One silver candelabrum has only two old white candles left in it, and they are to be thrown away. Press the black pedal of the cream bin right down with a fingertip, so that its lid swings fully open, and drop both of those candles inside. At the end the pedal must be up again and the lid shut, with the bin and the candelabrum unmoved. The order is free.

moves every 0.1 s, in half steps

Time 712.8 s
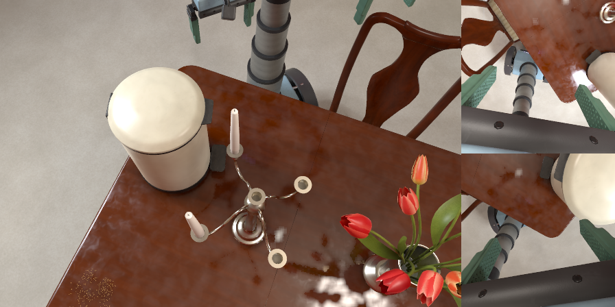C567 R496666396500600500408500460110e431608431 L579649394499600499408499460110e625610452

R500500500500500500460 L500500500500500500460
R501500490494502499460 L486514497495502503460
R503500476486506497460 L464534493489508509460
R508500461478510495465 L445554489484512513460
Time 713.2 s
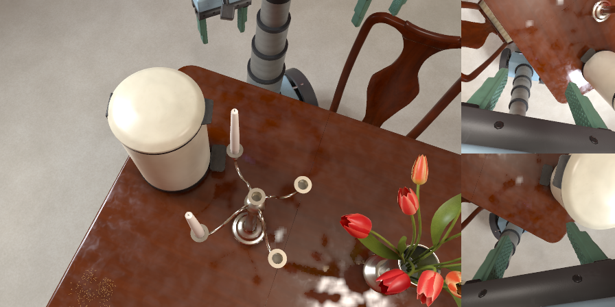C567 R497666392501600494407498463069e430608431 L574654393495600494407493464073e626611451

R508500451472512494500 L432566485479516516460
R508498447470514494500 L425572485478516517460
R508498444468514495500 L421574485477518520460
R508496444468514495500 L419574486477518520463e501532480
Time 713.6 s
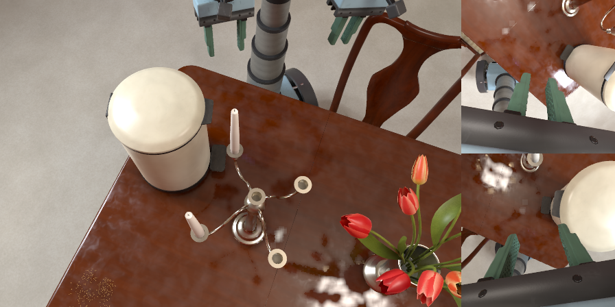C567 R499666381503596471404495473055e431607432 L558669390481596480405477478015e627618447

R508498444468514495500 L421574485477518520500e496532479
R508498444468514495500 L421574485477516520500
R507496445467514493500 L421574485476516521500
R507494445467514493500 L421574485474518519500
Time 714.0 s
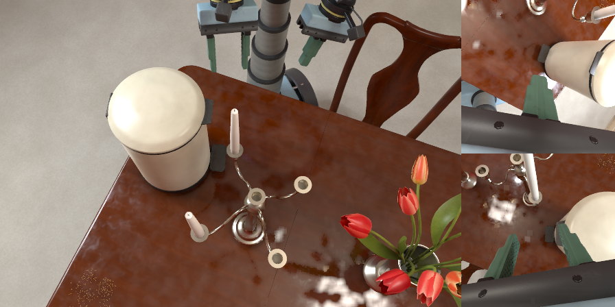C567 R501665369503586449401495484055e434604431 L542685386465588467408461494000e625626442

R508496447468512495500 L419574486476518518500
R508496447468512495500 L419572486477518520500
R508494447467514493500 L421572485476516521500
R506494448468514495500e515506471 L421572485474516519500
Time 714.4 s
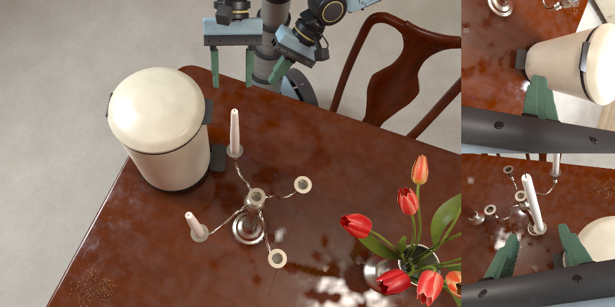C567 R503665357500572430400496495055e439601429 L525701383449575459415450514000e619637436

R506494451470512494500e510516465 L420572488476518518500
R503496457474510493500e512510471 L422570487476518518500
R504496466479508497500e516502477 L425566488477516520500
R504496481487506499500e514500486 L437560491479512516500
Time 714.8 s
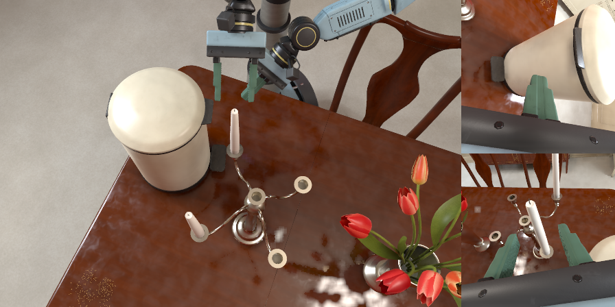C567 R504664349497559419400499503055e442603423 L508715381434560455425443533000e611656431

L450548493484510513500
R499498498497500499500 L470530494490506507500
L486514497495502503500
hold
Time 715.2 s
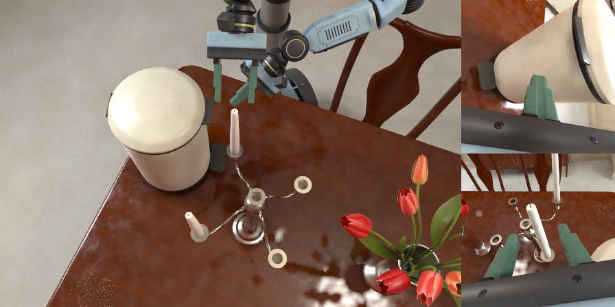C567 R504664349497557418400500503055e442603422 L502720380430554454429442539000e607668431

hold
hold
L500500500
hold
L500502500
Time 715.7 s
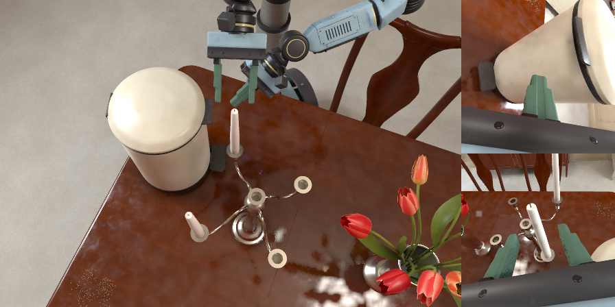C567 R504664349497557418400500503055e442603422 L503720380430554454429442539000e608669431

L500506500
Re499508506 L500510500e500506500
R500498500e499512510 L500514500e500510500
Re499514510 L500518500e500516500
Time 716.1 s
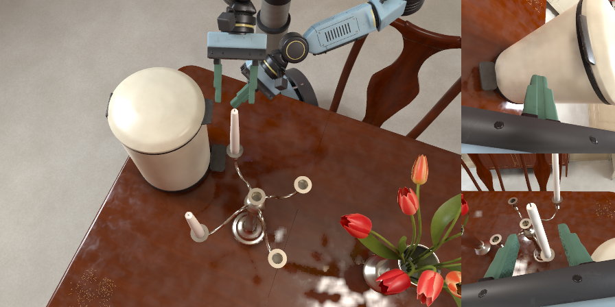C567 R504664349497557418400500503055e442605423 L503723380430554454429442539000e607670431

Re499514510 L500520500e500520500
Re499518513 L500524500e500524500
Re499522513 L500528500e500528500
Re497524514 L500530500e500530500
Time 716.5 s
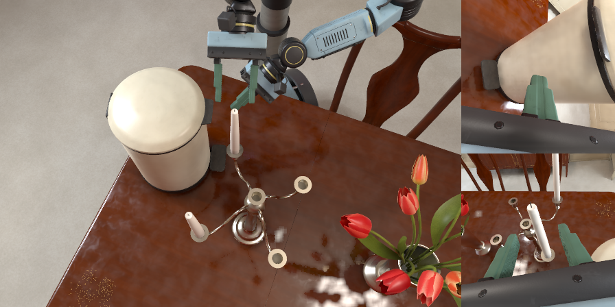C567 R504663349497557418400500503055e442609425 L503728380430554454429442539000e607676431

Re498526516 L500532500e500534500
R500498500e498528516 L500536500e500536500
Re500530514 L500538500e500538500
Re500532514 L500540500e500540500
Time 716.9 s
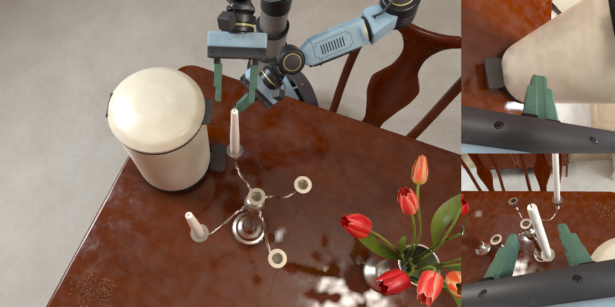C567 R504663349497557418400500503055e441615429 L503735380430554454429442539000e607683431

Re500534514 L500542500e500542500
Re500534514 L500544500e500544500
Re502534513 L500544500e500544500
R501500502e502534513 L500546500e500544500
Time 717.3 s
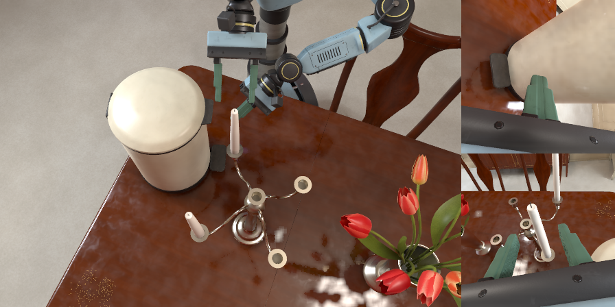C567 R504663348497557418400500503055e442622431 L503745380430554454429442539000e607693431

Re503534512 L500546500e500546500
Re502534511 L500546500e500546500
R500498500e504534509 L500546500e500546500
Re504534509 L500546500e500544500
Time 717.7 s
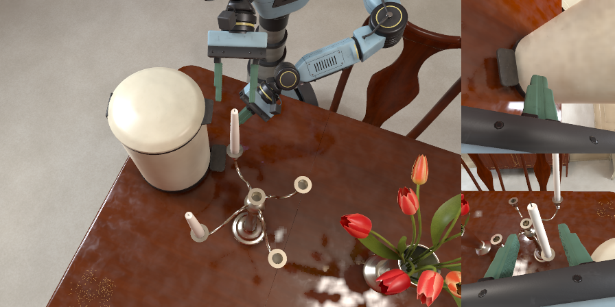C567 R504663349497557418400500503055e442629434 L503755380430554454429442539000e607703431

R498500501e504534509 L500544500e500544500
Re506534508 L500542500e500542500
Re506534506 L500542500e500542500
R500502500502500499500e506534506 L502540499e500540500
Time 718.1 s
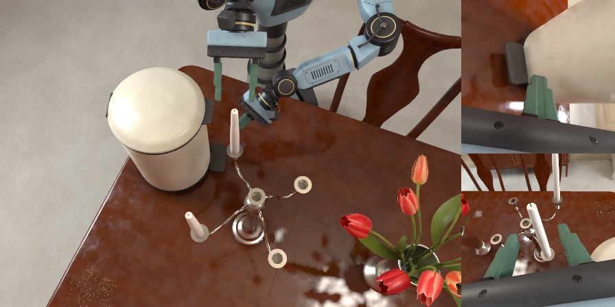C567 R504663349497557418400500503055e443637435 L503764380430554454429442539000e607712431

Re508534504 L500538500e502538499
Re509534506 L500534500e502536499
Re511534505 L500532500e502534499
Re509530503 L500528500e502530499
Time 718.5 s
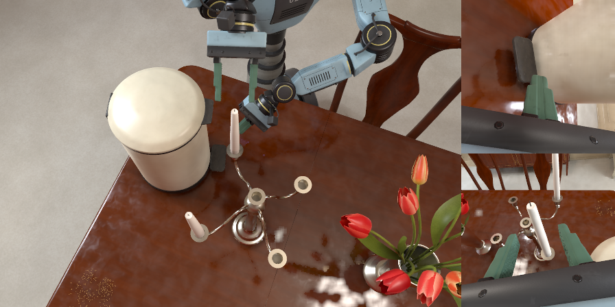C567 R504663349497558418400500503055e445644437 L503772380430554454429442539000e607720431

Re507524503 L500526500e500526500
Re506518501 L500522500e500522500
R500502500e504514502 L500520500e500518500
Re503512501 L500516500e500516500
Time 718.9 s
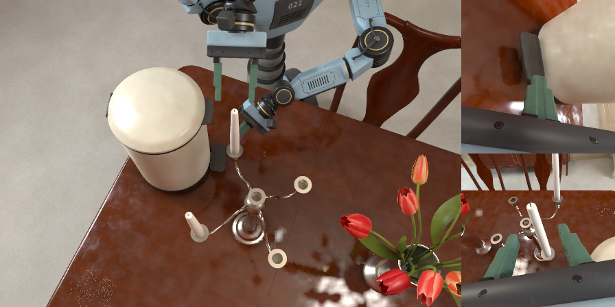C567 R504663349497558418400500503055e447648437 L503777380430554454429442539000e607725431

L500512500e500512500
L500508500e500508500
Le500504500
L500502500
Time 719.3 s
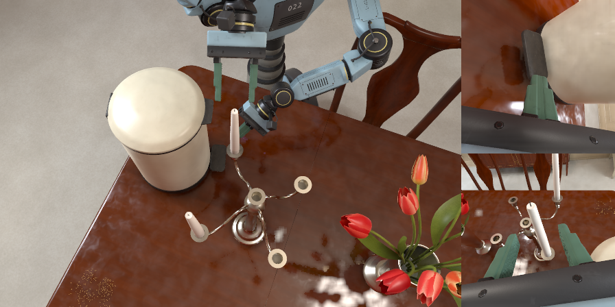C567 R504663349497558418400500503055e447650437 L503778380430554454429442539000e607726431

hold
hold
R500514481496500501500e495510482 L476508482
R498526461493500500500e492522462 L454514466
R496534443493500500500e490532449 L443516461
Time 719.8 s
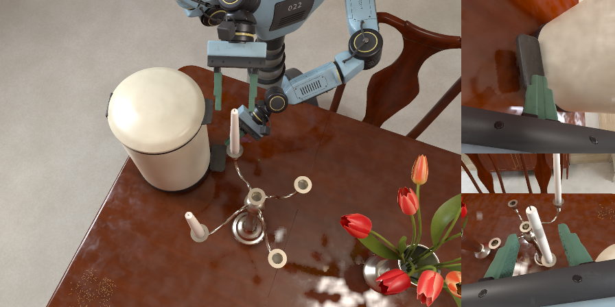C567 R504667343497555417400500503055e446652433 L496780375430554454429441539000e601726430

R497534442490500499500e494530451 L454512466
R500528450491500501500e498520465 L475504481
R499522462493500500500
R498512479 L500500500
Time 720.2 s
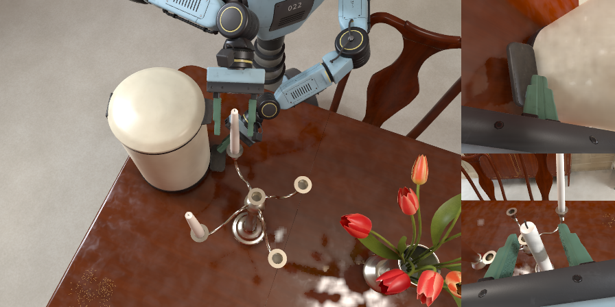C567 R504672333497550414400500504055e446657425 L492781372430554454429441539000e591724430

hold
R500500500
L500500500
hold
hold
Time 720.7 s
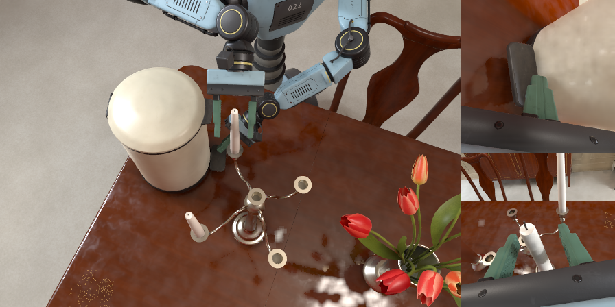C567 R504673333497550414400500503055e446657425 L492781372430554454429441539000e591724430

R500500500500500500460 L500518500
R500500500500500500460 L500536500
R500500500500500500460 L500544500
R500502500500500500460 L500546500
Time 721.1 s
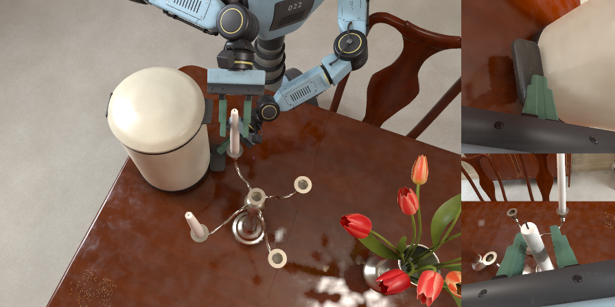C567 R504672334497550413400500503027e446657425 L492785372429553453430441540000e591728431

L500558500
L501562502
L501552502
R497504495
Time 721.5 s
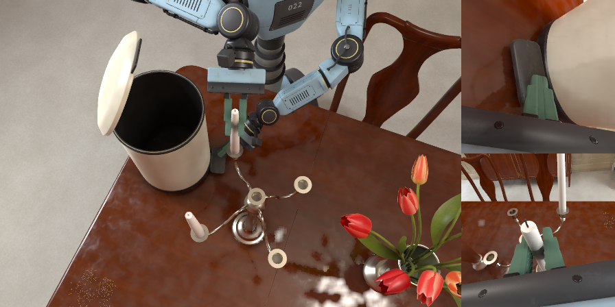C567 R504672334497550413400501503015e446657425 L491792372429552453430441540000e590735432

hold
hold
hold
hold
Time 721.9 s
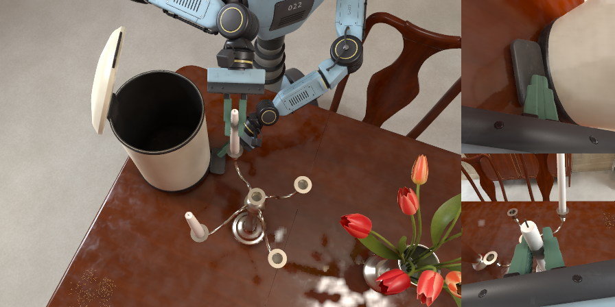C567 R504672334497550413400501503015e446657425 L491792372429552453430441540000e590735432

R498480497e504502495
R494458499501502502500e504502492
R477448513500508500500e499498506
R456454531500514500500e488494522
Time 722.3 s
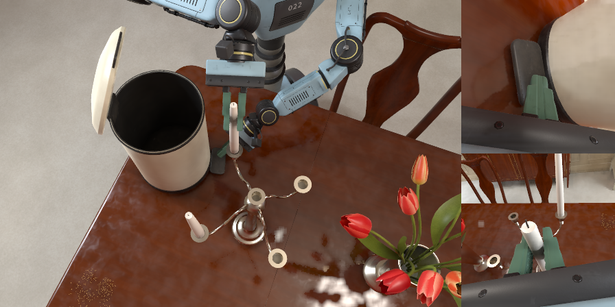C567 R502665335495550414400501506015e446657425 L491792372429552453430440540000e590735432

R432472552501522502500 L503522501503500493500
R418492564501528502500
R409500570500530500500
R408502571500532500500
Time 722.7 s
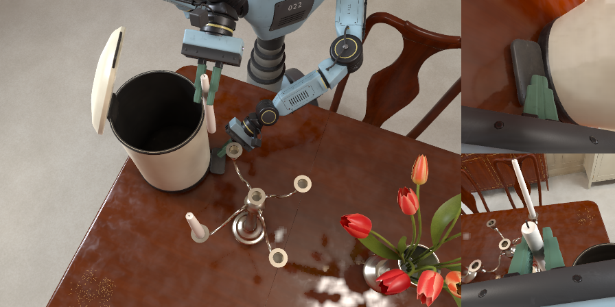C567 R486661348479550416403500524015e438657434 L491792372429553453430441540000e590734432

R409506572502534499500
R414514569503534501500
R430538554503526501500
R451566538500518500500
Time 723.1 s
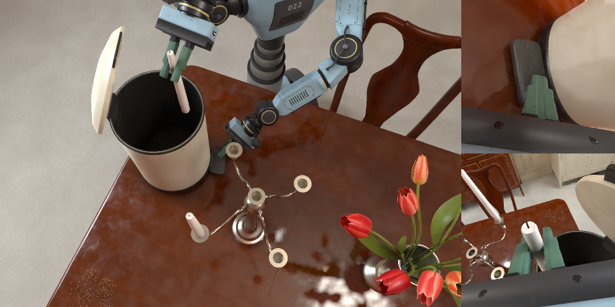C567 R468664362462550422410500544015e430662442 L491792372429553453430441540000e589734432

R473590518
R491598504
R498586497
R501564497
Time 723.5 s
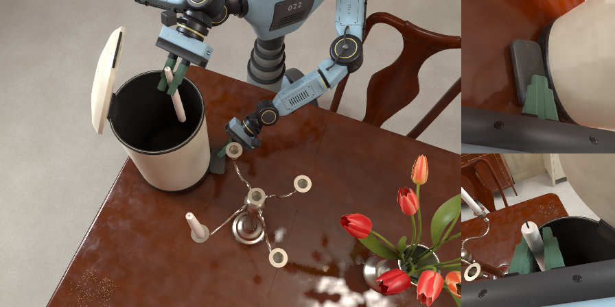C567 R465683365459549423412500548015e423671441 L491792372429553454430441540000e590734432

R499536498
R499514498
hold
hold
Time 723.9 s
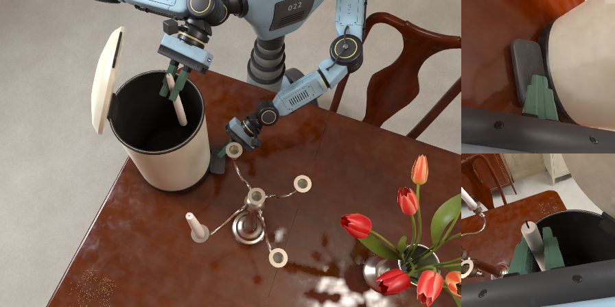C567 R465687365459550424412500548015e422673440 L491792372429553453430441540000e589734432

hold
hold
R498502494
R497502492
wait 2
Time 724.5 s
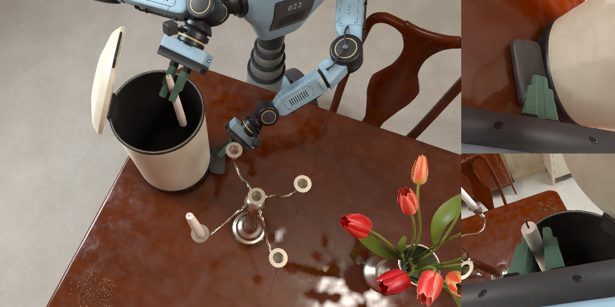C567 R465687364459550424412500548015e422673440 L491792372429553453430441540000e589734432

hold
R499502498502500499540
hold
hold
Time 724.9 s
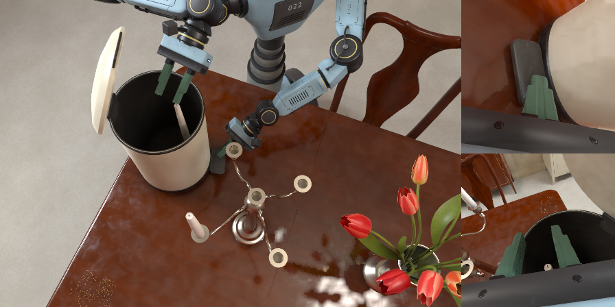C567 R465687365459550424412500548044e422673440 L491792372429553453430441540000e589734432

hold
hold
hold
hold
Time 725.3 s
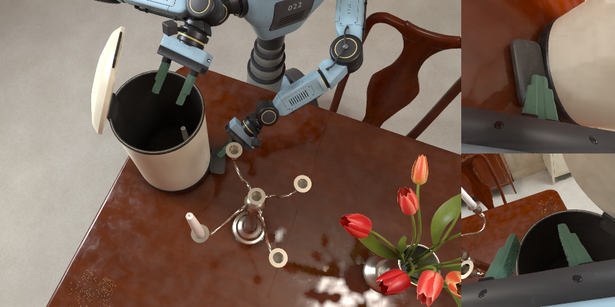C567 R465687365459550424412500548055e422673440 L491792372429553453430441540000e589734432

hold
hold
hold
hold
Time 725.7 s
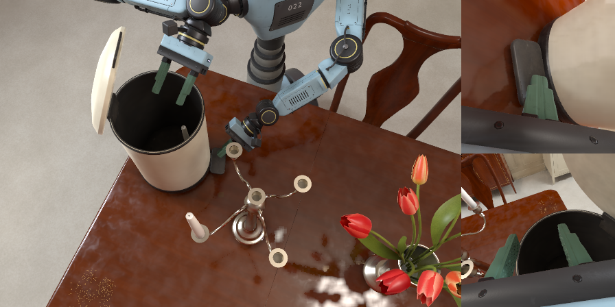C567 R465687365459550424412500548055e422673440 L491792372429553453430441540000e589734432

hold
hold
hold
R514494478498504501500
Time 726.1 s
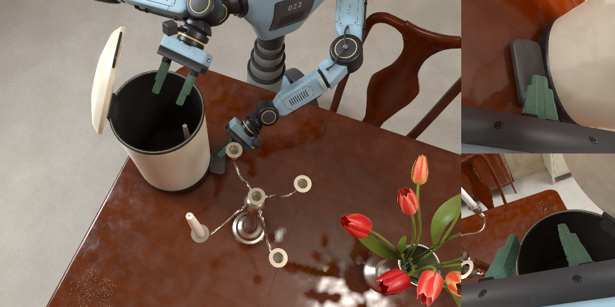C567 R465687364459550424412500548055e422673440 L491792372429553453430441540000e589734432

R532486457497508502500
R548480439495512503500
R555478430493512504500
R555476423493510504500e589452446
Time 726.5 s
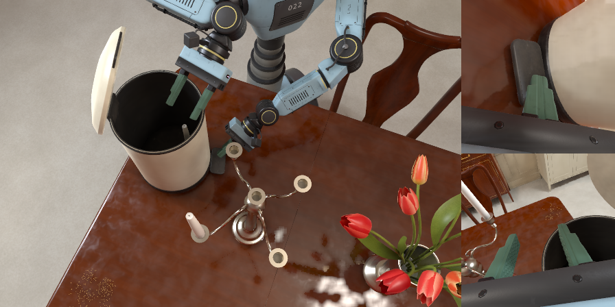C567 R476683352451546426417500555055e437659433 L491792372429553453430441540000e589734432

R554476419493508504500e578478434
R548476413492506506500e570498428
R542476412490504507500e560516424
R533476409490502507500e553524429
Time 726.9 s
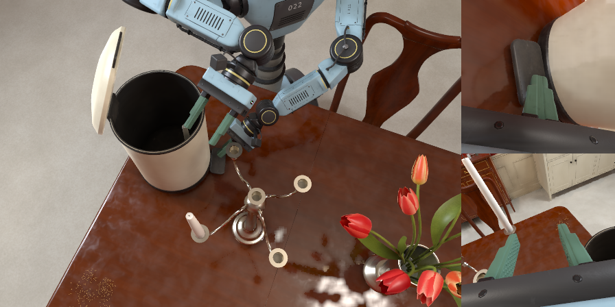C567 R486677334446540426419500559055e453657418 L491792372429553453430441540000e589734432

R527478403490500507500e548530435
R517478400488496508500e538538439
R509480398487492509500e528544445
R495482402487488509500e517540457
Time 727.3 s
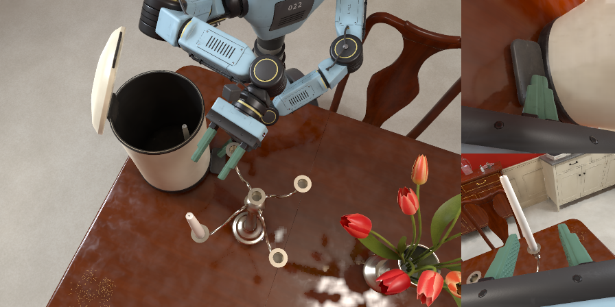C567 R491673313447531421417500556055e462665405 L491792372429553454430441540000e589734432

R488486410487486509500e510530472
R484488425488486508500e503520483
R486490442492488506500e501514490
R489494469495492503500
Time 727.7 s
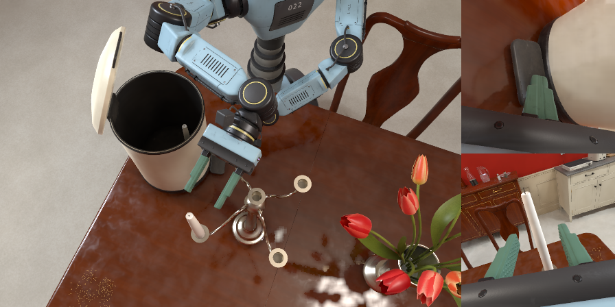C567 R489670299453523415413500549055e465669400 L491792372429553454430441540000e589734432

R492498488
R495500496
hold
R496502493
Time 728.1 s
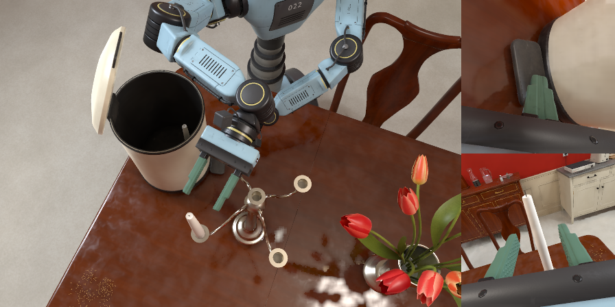C567 R488670298453523414412500548055e464670400 L491792372429553453430441540000e589734432

R490508478502498499500
R482516459503496498500
R476522446503494498500
R474522443503492498500
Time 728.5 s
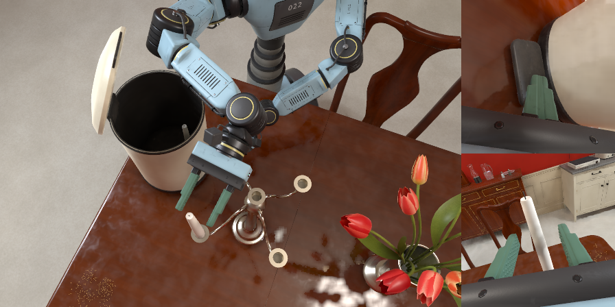C567 R485673290456525414411500545055e466672398 L491792372429553453430441540000e589734432

R479518449504494499500
R483514461503494498500
R492508477
hold
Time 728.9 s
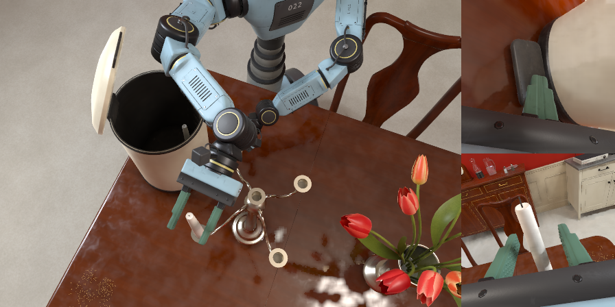C567 R482675283460527413409501542055e468675395 L491792372429553453430441540000e589734432

hold
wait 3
R499504498
hold
R498504497
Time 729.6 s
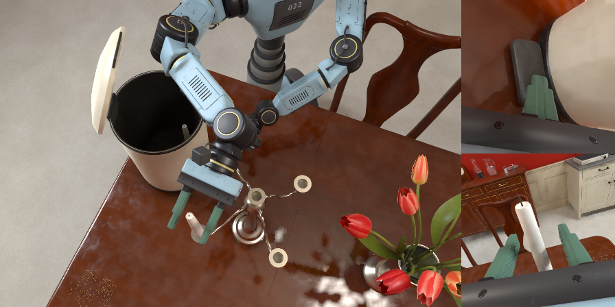C567 R482675283460527413409501542055e468675395 L491792372429553453430441540000e589734432

hold
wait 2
R501502497501500502460
R501502497501500502460
R498504497500500500460
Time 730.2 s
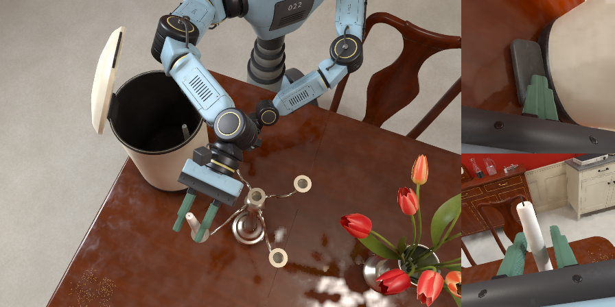C567 R482675283459527413409500542026e468675395 L491792372429553453430441540000e589734432

R498504497500500500466
hold
hold
hold
